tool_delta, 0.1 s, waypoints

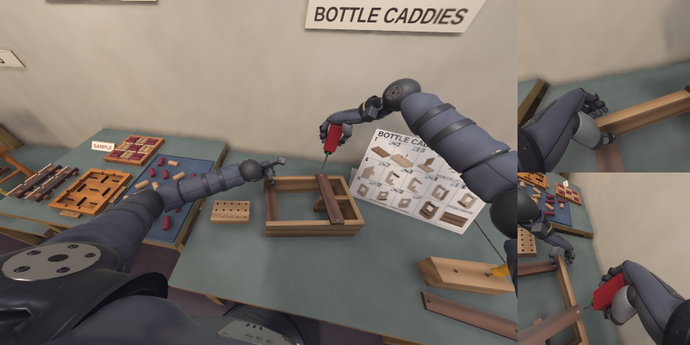R 249 368 487, -7 100 -1, -67 -4 74, 32, tips -6 23 120, 21 66 124, 5 73 125, -12 79 121, -27 68 109. L 62 566 488, 43 90 3, 7 0 -100, 38, tips 15 -20 125, 21 -73 126, 4 -73 125, -12 -74 121, -27 -76 109. Base. Head 20 47. Camera 651, 0 73 68, 100 0 0

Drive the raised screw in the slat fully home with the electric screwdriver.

R500500499500500500486t509532491i499484494m499488497r500493499l500500500 L500501491t500500500i500500500m500500500r500500500l500501500 B500500500 E499500
